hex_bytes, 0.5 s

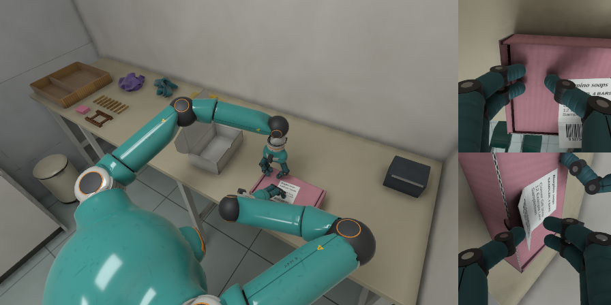R 96 744 487, 63 61 48, 36 -78 52, 20, tips 0 -19 145, 12 18 146, -12 18 147. L 99 761 619, -2 100 2, 81 2 -59, 21, tips 0 20 145, 12 -18 146, -12 -18 147. Base. Camera 855, -7 71 70, 100 10 0

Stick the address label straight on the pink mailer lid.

8437FA88C9B480A7A6D7B8008008008008008008008008008017F085F800800800D62800800800800800800800800800800800800
